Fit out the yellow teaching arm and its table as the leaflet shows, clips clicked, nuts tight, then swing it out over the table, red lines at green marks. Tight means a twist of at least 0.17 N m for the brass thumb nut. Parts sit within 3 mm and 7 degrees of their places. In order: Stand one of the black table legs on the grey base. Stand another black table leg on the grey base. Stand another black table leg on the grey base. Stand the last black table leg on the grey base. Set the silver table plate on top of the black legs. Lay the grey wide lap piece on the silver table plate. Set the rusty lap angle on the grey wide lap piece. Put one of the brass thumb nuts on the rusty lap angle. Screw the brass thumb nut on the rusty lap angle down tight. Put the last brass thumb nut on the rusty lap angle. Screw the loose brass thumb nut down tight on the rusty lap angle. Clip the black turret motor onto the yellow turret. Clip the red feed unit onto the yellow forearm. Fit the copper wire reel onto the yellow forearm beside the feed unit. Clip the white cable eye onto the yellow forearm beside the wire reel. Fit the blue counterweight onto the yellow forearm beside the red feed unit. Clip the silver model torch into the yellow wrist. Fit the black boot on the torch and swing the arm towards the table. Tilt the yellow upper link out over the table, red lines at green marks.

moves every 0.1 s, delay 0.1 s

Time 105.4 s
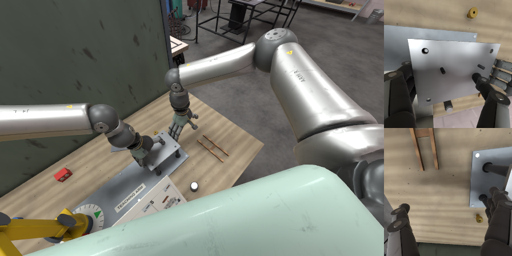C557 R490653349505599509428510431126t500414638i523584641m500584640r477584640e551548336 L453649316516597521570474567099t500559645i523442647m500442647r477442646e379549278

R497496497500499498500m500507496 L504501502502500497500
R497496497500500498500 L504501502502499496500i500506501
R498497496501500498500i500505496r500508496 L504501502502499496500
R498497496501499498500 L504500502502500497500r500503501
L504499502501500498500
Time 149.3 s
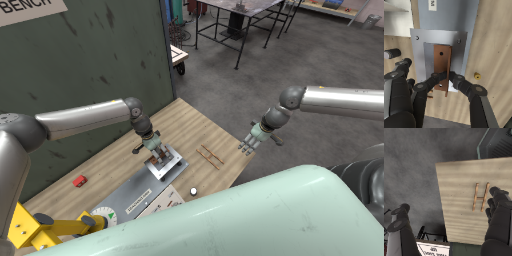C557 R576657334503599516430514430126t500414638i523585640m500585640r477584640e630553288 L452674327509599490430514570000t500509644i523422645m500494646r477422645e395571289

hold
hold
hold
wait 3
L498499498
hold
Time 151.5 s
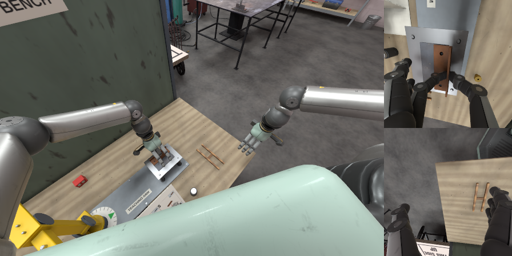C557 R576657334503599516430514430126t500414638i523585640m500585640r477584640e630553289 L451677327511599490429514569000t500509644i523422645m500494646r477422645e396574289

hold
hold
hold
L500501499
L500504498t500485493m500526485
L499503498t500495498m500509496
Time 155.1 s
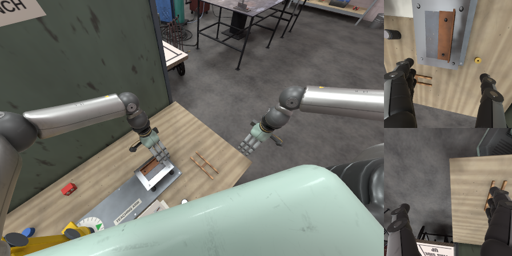C557 R575657332503599516429513430126t500414638i523585640m500585640r477584640e628553286 L450667325510599490429514569126t500576645i523426646m500427647r477426646e390568285

hold
hold
hold
hold
hold
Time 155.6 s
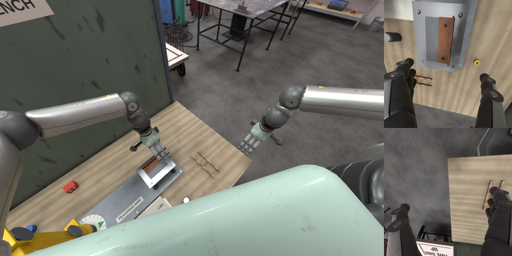C557 R576657334503599516430513430126t500414638i523585640m500585640r477584640e630553288 L451667327510599490429515569126t500576645i523426646m500427647r477426646e393569288

hold
L496497500500502500500t500497500i500504500m500502499r500503500
R500500500 L495495506500504500500t500494500i500507500m500505499r500507500e504491504
L492496510500507499500t500491500i500509500m500508499r500509500e505484507
L489498511500510499500t500490500i500510500m500509500r500510500
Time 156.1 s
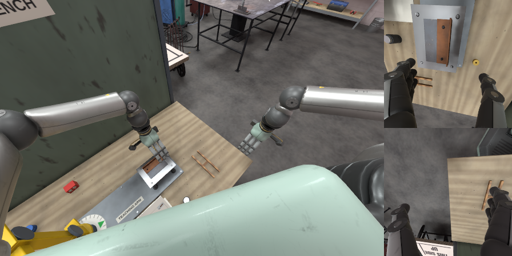C557 R576657334503599516430514430126t500414638i523585640m500585640r477584640e631553289 L450666329510599490431515571125t500573645i523430646m500430647r477429647e394567290

L486501512500513499500t500490500i500510500m500510500r500510500
L485502513500515498500t500492500i500510500m500510500r500510500
L487504512500515498500t500493500i500511500m500511500r500511500
L489505512501516498500t500494499i500511500m500511500r500511500
L491506510502516498500t500493499i500511500m500511500r500511500
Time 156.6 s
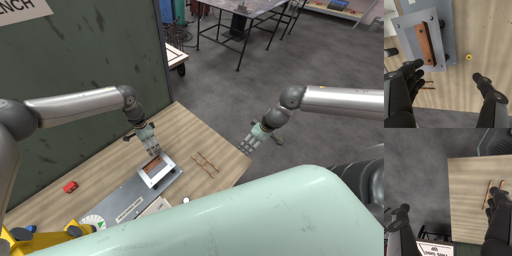C557 R576656334503599516430514430126t500414638i523585640m500585640r477584640e631553289 L443667336510599487451517586097t500560646i523446646m500445647r477446647e397562292

L492506509502516499500t500493499i500511500m500511500r500511500
L493507508502516499500t500492500i500511500m500511500r500511500
L494507507502517499500t500491500i500512500m500512500r500512500
L494507505502516499500t500490500i500512500m500512500r500512500
L495507505502516499500t500490500i500505500m500505500r500505500
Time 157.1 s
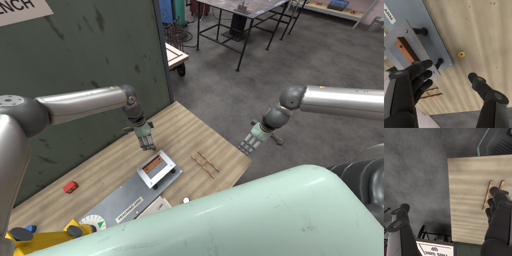C557 R576657334503599516430514430126t500414638i523585640m500585640r477584640e630553288 L439671342508599486481515597070t500550645i523463646m500462647r477463647e402562295

L496508505503516499500t500490500i500504500m500505500r500505500
L497508504503516499500t500490500
L496508504503516499500i500501500m500501500r500501500
L497509503503516499500t500494499i500504499m500504499r500504499
L497510503503515499500t500499500i500501500m500501500r500501500
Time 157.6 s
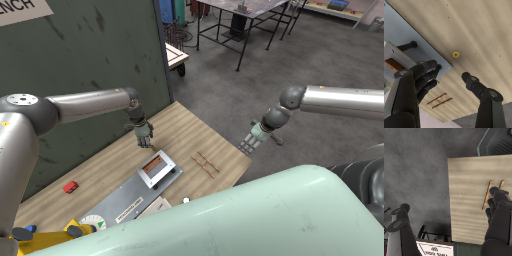C557 R576657334503599516430514430126t500414638i523585640m500585640r477584640e630553288 L437675345506599488512511599049t500536645i523470647m500470647r477470647e406563296

L498510502503515500500t500497500
L498510502504516500500t500495500i500502500m500502500r500502500
L498511502504515500500t500487497i500506499m500507499r500506499
L499512501504514500500t500498500i500499500m500499500r500499500
L499512500504514500500e503511500
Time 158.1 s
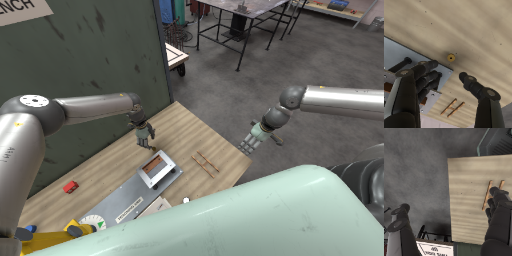C557 R576657334503599516430514430126t500414638i523585640m500585640r477584640e630553288 L436681347504600493540505591038t500529644i523473646m500473646r477474646e408565297

L499512499504512500500m500496501
L498513498503510501500
L499513498503509501500
L500512498503508501500
L499512497503506501500
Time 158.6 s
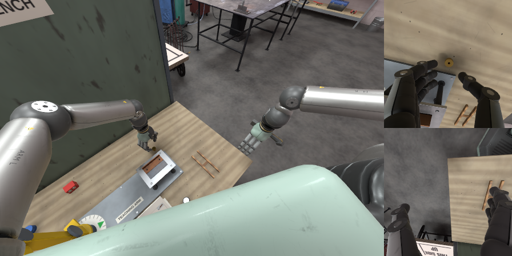C557 R576657334503599516430514430126t500414638i523585640m500585640r477584640e631553288 L436689348502600498560501580042t500530645i523471646m500471647r477471646e409569297

L499509498502504500500
L498507498501502500500e501510497
L499505498e501512498
L499503498
hold
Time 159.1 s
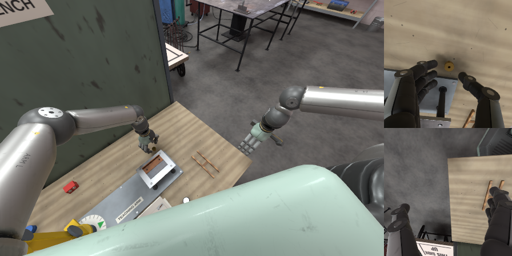C557 R576657334503599516430514430126t500414638i523585640m500585640r477584640e630553289 L436695347501600501565499576042t500530645i523471646m500471647r477471646e409574296

hold
hold
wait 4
L500506499500500501500
L501513499t500499500i500501500m500502499r500501500
L502517499t500495500i500505500m500506499r500505500
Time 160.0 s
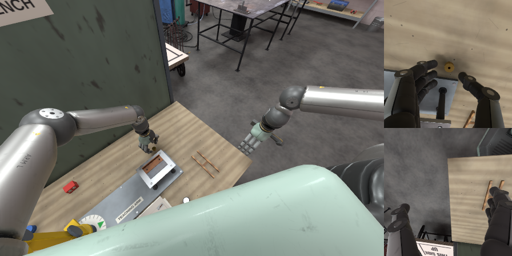C557 R576657334503599516430514430126t500414638i523585640m500585640r477584640e631553289 L436696348500600501565499576042t500530645i523471646m500471647r477471646e410575296

L501516499t500492500i500508500m500509500r500508500
L500515498t500489500i500510500m500511500r500511500
L499513499500500500500t500492500m500507500r500507500
L500508499t500496499i500502500m500502500r500502500
Lt500490497i500505499m500504499r500505499
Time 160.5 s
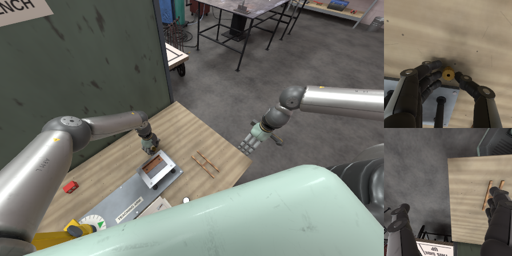C557 R576657334503599516430514430126t500414638i523585640m500585640r477584640e630553288 L436705348500600500565500576022t500521645i523480646m500481646r477481647e416582295

L499499498t500485494i500507497m500508497r500507497
Li500507498m500509497r500507498
Lt500488495i500506498m500512496r500506498
Lt500490496m500515495
L499494498t500491497m500516495e499502500
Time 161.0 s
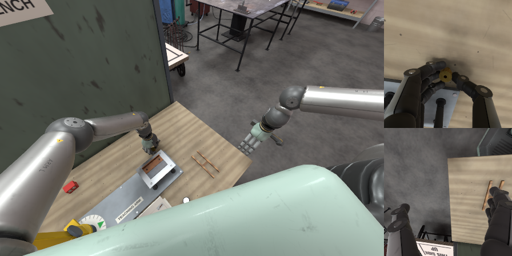C557 R576657334503599516430514430126t500414638i523585640m500585640r477584640e630553288 L436705348500600500565500576018t500514643i523488644m500479647r477489644e417582295

L499489499e496499500
L499483499i500501500r500501500e492493500
L500479498t500490497m500517495
L499478499
L500481499
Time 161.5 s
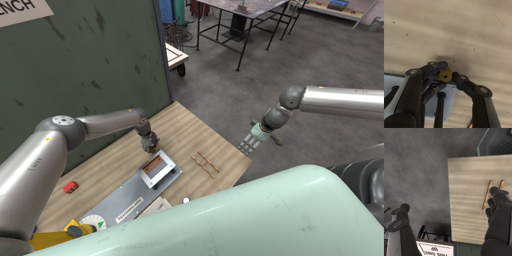C557 R576657334503599516430514430126t500414638i523585640m500585640r477584640e630553289 L436699348500600500565500576018t500515643i523490643m500479647r477491644e412579295

L499488499t500489496i500501500m500518494r500502500
hold
hold
hold
L501485494t500492497i500500501m500516495r500499501
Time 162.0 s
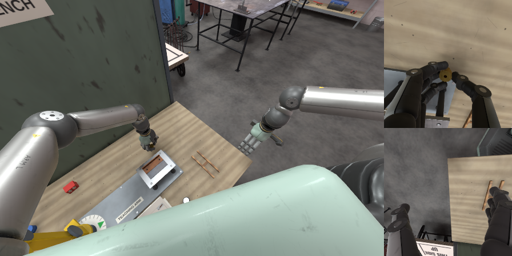C557 R576657334503599516430514430126t500414638i523585640m500585640r477584640e630553289 L436694348500600500565500576018t500514644i523491643m500479647r477493644e409576295

L504469488499500501500t500493498m500515496
L510457480498500501500i500499501r500498501
L518453472497500501500t500494498m500513496
L524455467497499502500t500495498i500498500m500512496r500498500
L527464465497500502500t500497499i500497501m500511497r500497501
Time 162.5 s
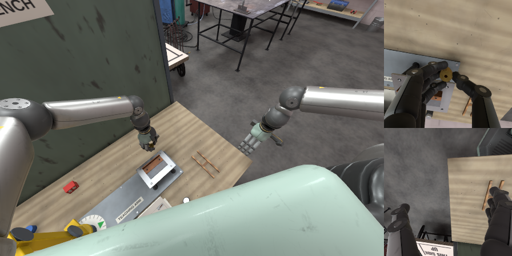C557 R576657334503599516430514430126t500414638i523585640m500585640r477584640e631553289 L442675338498600498565503576018t500515644i523491645m500479648r477491645e402565294

L526476465497500502500t500498499m500510497
L521487468t500497499m500513496
L513498476t500495499m500512496
L507504484t500494498e504501502
L502504491t500493498e505500503
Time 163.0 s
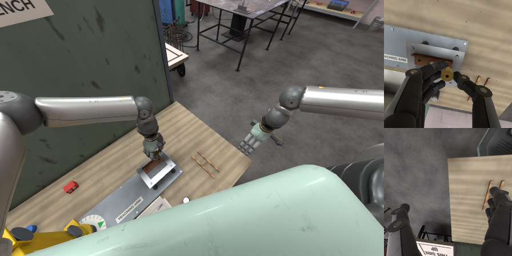C557 R576657334503599516430514430126t500414638i523585640m500585640r477584640e630553289 L453667323495600495564507576019t500518645i523488645m500481647r477489645e401560295

Li500501500r500501500e502502501
hold
L500499499m500510497
Lt500494498i500499500m500509497r500499500
Lt500495498
Lm500508497
L500500499
Lt500494498m500510497
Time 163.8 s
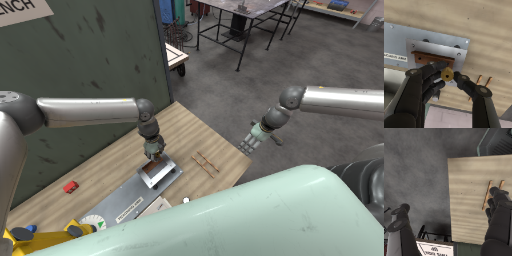C557 R576657334503599516430514430126t500414638i523585640m500585640r477584640e630553289 L454668321495600494564507576019t500518645i523488645m500481647r477489646e401560295

Lt500492498i500501500m500511497r500501500
Lt500492497m500512496
hold
Lt500494498m500510497
hold
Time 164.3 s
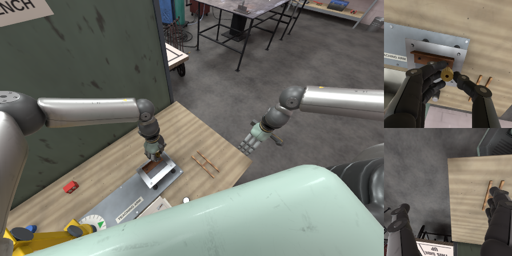C557 R576657334503599516430514430126t500414638i523585640m500585640r477584640e630553289 L454668321495600494564507576018t500517645i523489645m500481647r477489645e401560295

Lt500495499i500499500m500509497r500499500
Lt500496499
hold
Lm500508497
Lr500499500
